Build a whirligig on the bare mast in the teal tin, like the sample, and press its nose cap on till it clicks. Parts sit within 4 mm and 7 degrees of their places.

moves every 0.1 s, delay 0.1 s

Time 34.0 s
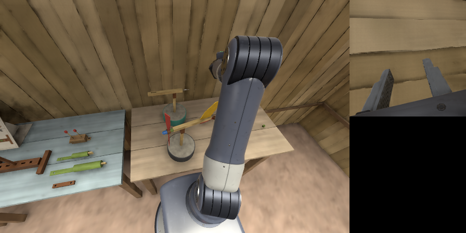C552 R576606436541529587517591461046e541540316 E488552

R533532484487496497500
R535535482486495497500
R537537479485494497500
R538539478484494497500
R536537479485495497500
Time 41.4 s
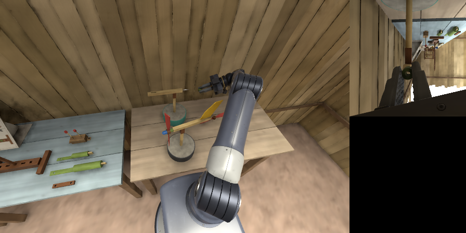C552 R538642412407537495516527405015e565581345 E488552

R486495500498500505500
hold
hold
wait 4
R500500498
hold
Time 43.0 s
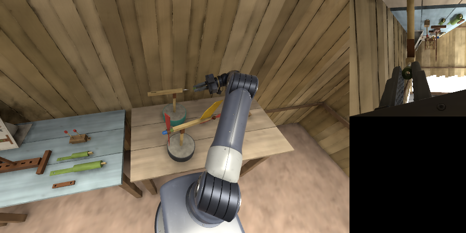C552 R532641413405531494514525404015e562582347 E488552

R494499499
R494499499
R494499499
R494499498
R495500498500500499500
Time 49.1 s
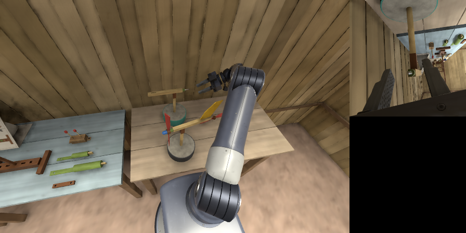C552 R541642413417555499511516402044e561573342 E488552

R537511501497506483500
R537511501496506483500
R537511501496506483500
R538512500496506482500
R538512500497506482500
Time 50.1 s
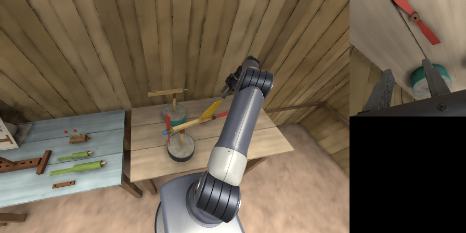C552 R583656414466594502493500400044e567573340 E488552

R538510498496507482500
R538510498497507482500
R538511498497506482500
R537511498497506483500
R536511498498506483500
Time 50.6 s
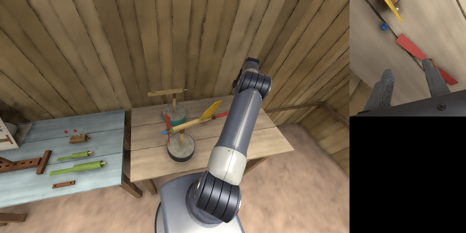C552 R604662413498600497481497402044e568578342 E488552

R536512497498506482500
R533513496497506483500
R530513496497505485500
R524513497498504488500
R515510497499503491500
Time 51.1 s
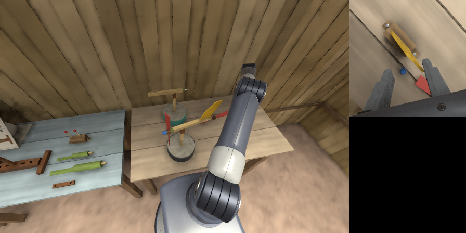C552 R622669412527596490470499405044e570586345 E488552

R508506498
R502501499500500498500
hold
hold
hold
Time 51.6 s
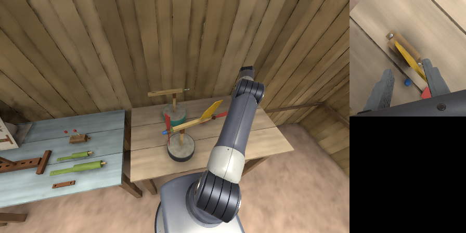C552 R625671411533594489468500405044e570589346 E488552

R496489500500500500517
R492478501
R491474502
R492477501
R495485500
hold
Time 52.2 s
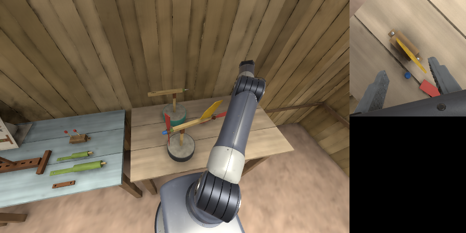C552 R622662413533594489468500405061e568584345 E488552

R499499499
hold
hold
hold
R503509495500494500483
R506518491500487500500
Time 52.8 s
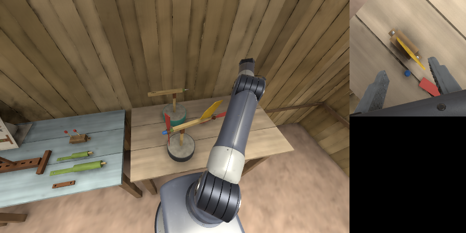C552 R621661413533594489468500405061e567583345 E488552

R508523491500484500500
R509524494501483499500
R509526497500484499500
R510526498500484500500
R509526500500484500500
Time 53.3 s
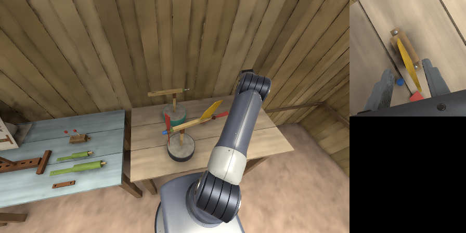C552 R625673410535594498496500400044e570581343 E488552

R509523500501485500500
R508521501501490500500
R507517500500496500500
R503509500
hold
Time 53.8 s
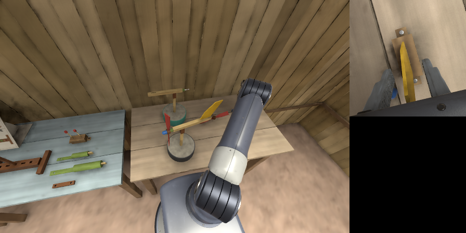C552 R630686410535594506517500401044e574587343 E488552

hold
R499499499500500500460
R499499499500500500460
R500499499500500500460
R500499499500500500467
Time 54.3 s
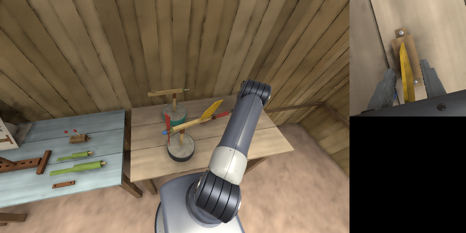C552 R630687410535594506517500401033e574587343 E488552

hold
hold
hold
hold
R499496499
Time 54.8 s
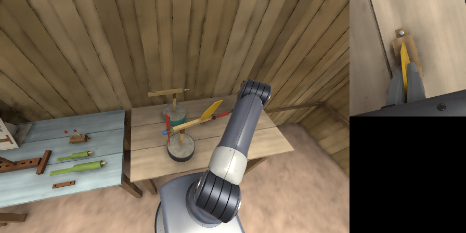C552 R630687410535594506517500402003e574588343 E488552

R499482499
R496467500
R483459503499501500500
R469459507498501500500
R460464510497501500500
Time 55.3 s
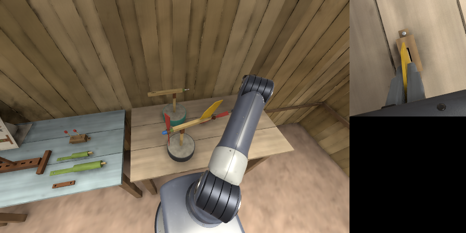C552 R627675411534594505517499401003e571580342 E488552

R455468511497502500500
R454471511
R452472511498501500500
R452475509498501500500
R451476509
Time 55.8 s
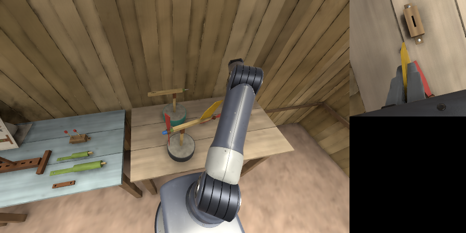C552 R604658418535594500515495401003e558571343 E488552

R451477509499501500500
R451477508
R449477507
R451478505
R451479505
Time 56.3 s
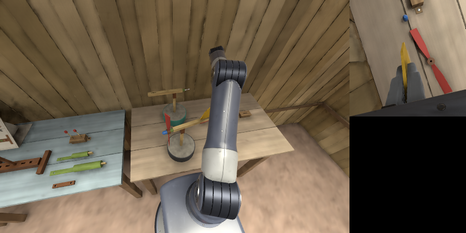C552 R576646423535594498513493401003e543567343 E488552

R450479504
R449479503
R449479501
R450480500501500500500
R450480499
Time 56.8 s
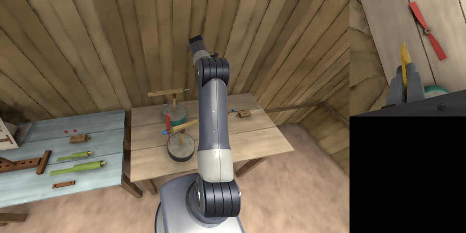C552 R549634426535594499513493401003e530565343 E488552

R450480497501500500500
R449481495502500500500
R449481493
R448481491502499500500
R449484489502499500500
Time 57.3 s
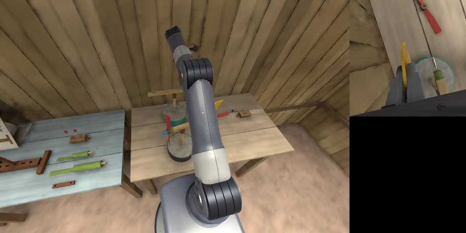C552 R521624425536593501513496401003e517565341 E488552

R450485486
R450486483501500500500
R451489480501500500500
R451491477501500500500
R452494476
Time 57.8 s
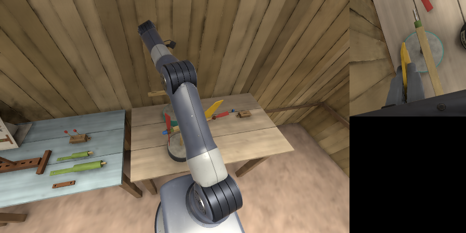C552 R492616417536593504514499401003e504565336 E488552

R455498477
R460503478500500500500
R468508482
R479511488
R491508494
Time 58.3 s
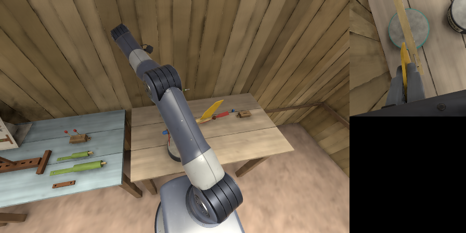C552 R469617406537593505515500401003e492566331 E488552

R498502497500500500500
hold
hold
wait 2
R503498500
hold
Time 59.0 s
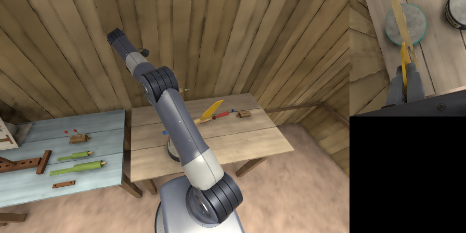C552 R466619405537593505514500401003e491567331 E488552

hold
hold
R502500499
R503501498499499500500
R504502497499498499500
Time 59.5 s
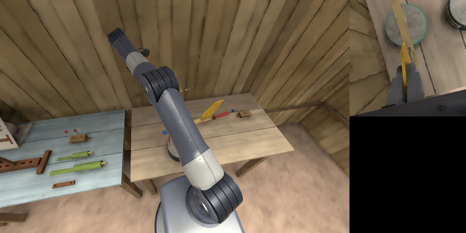C552 R466619405537593505515499401003e491567331 E488552

R504503497
R503504497499499500500
R503504498499499500500
R502504499
R502503499
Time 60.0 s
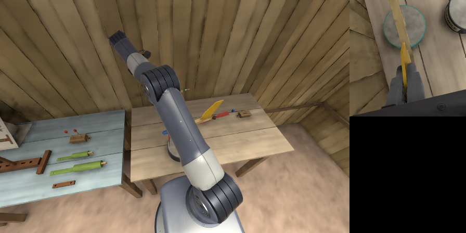C552 R467621404538592504517497401003e492566330 E488552

R501502499
R501502499
R501504499
R502504499
R502504499
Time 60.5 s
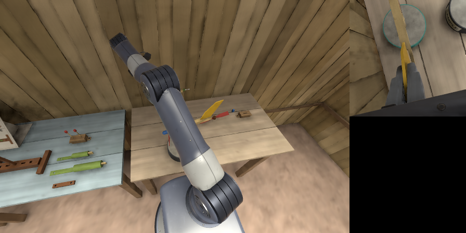C552 R467624404538592504517497401003e492566330 E488552

R501504499
R502504500
R502505500
R502505499
R502504498
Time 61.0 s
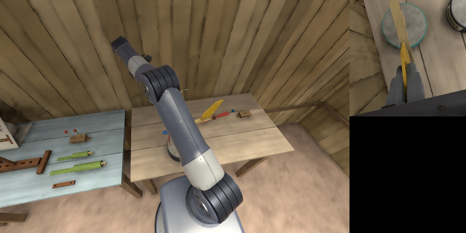C552 R468627404538592504517497401003e492566330 E488552

R501502499
R501502500
R501502499
R501502499
R501501499
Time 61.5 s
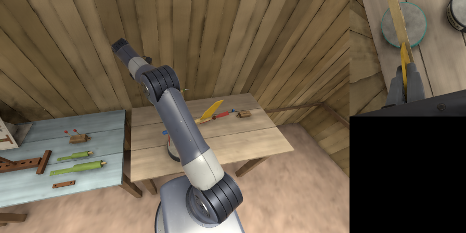C552 R468629404538592504517497401003e492566330 E488552

R502501499
hold
hold
R501499499500500500520
hold
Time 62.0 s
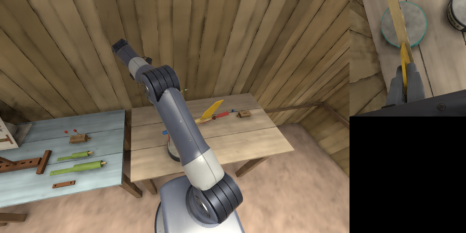C552 R468629404538593504517497401004e492566330 E488552

hold
R502499499
R501497499
R497487498
R492475497501500500528
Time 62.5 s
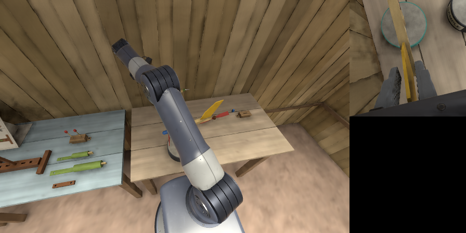C552 R468628404538592504517497401023e492566330 E488552

R492465498502499500500
R495458498502497501500
R502455497503495502500
R509457495503493502500
R513466492502490501500
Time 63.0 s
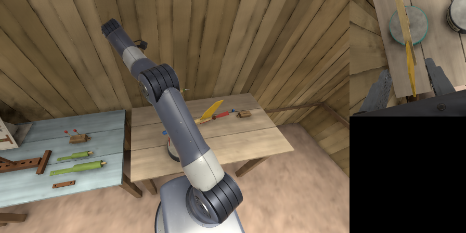C552 R465608403536593510523502403051e491563328 E488552

R515476490501489500500
R514483490500490500500
R512488491500493500500
R507494495500496500500
R503497498
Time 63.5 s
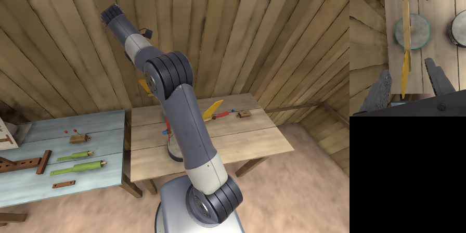C552 R471597399533593517538503408051e499550319 E488552

hold
hold
B499498500
B498492500
B496484500
B493475500
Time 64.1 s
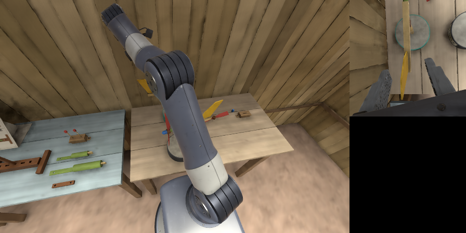C552 R472597399533593517539503408051e500549318 E488552

B491467500
B489460500
B487453500
B486447500
B484443500
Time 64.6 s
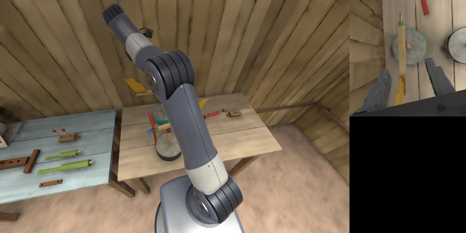C552 R472597399533593517539503408051e500549318 E488552

B483438500
B483436500
B482433500
B481433500
B482433501
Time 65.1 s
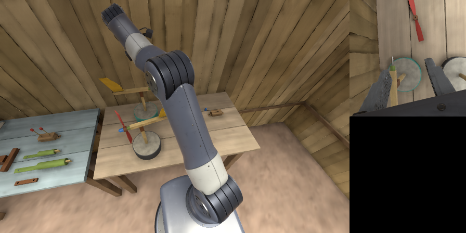C552 R472597399533593517539503408051e499549318 E488552

B482435500
B483437500
B484442500
B485446500
B487453500
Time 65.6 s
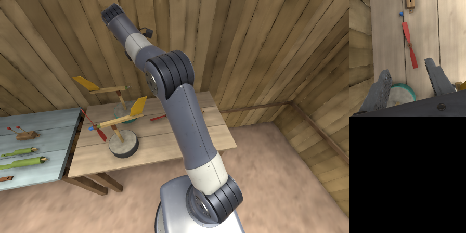C552 R471597399533593517539503408051e499549318 E488552

B489459500
B491467500
B493474500
B495483500
B498491500
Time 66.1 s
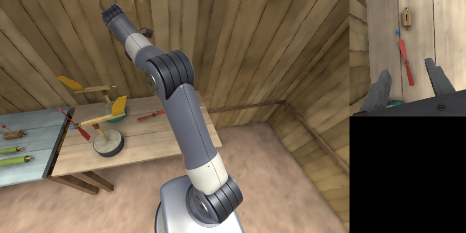C552 R471597399533593517539503408051e498549318 E488552

hold
hold
hold
hold
R501501500
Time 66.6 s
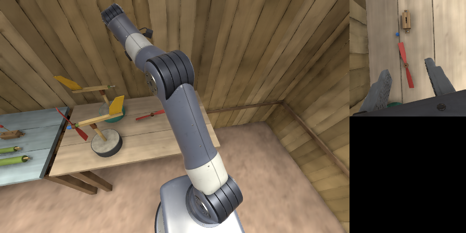C552 R471597399533593517539503408051e499549318 E488552

R499514503500499500500
R496529506499497500500
R494540508499496501500
R494546509499496501500
R494548509500496501500
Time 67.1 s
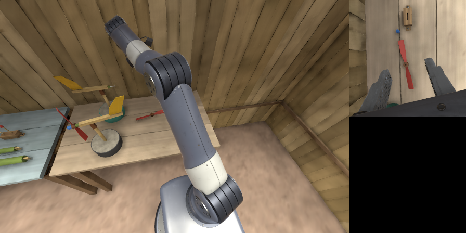C552 R469609401532593517542502409051e498552320 E488552

R494549509500495501500
R494549508500495502500
R495549507500495502500
R495549506500495502500
R495549506501495502500
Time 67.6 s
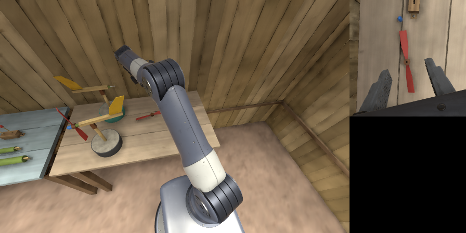C552 R466636406529594519550502413051e494559326 E488552

R496549506501495502500
R496550505501495502500
R497549505501495502500
R497549504502494502500
R497549503502494503500
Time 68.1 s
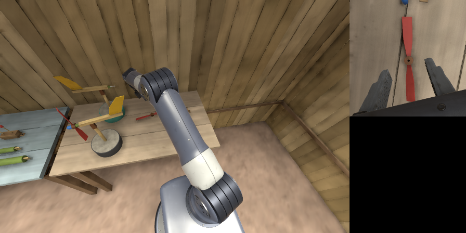C552 R463664409524595522558504418051e490570332 E488552

R497549503502495503500
R498545503502495502500
R499542503502495502500
R500533503502497502500
R501524503502498502500
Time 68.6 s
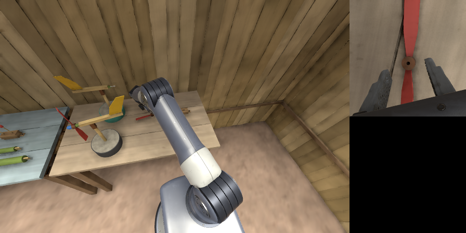C552 R461691411518595527565509425051e487583338 E488552

R501513501501498501500
hold
hold
hold
hold
hold
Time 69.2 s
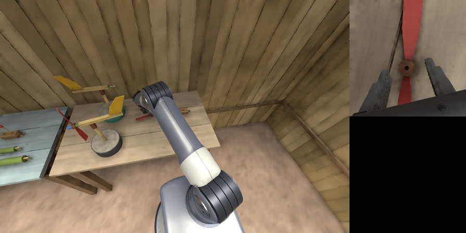C552 R461698412516594529567511427051e487587340 E488552

R500504501500501500500
R499509502
R499511502500501501500
R501508501
R502504501
hold
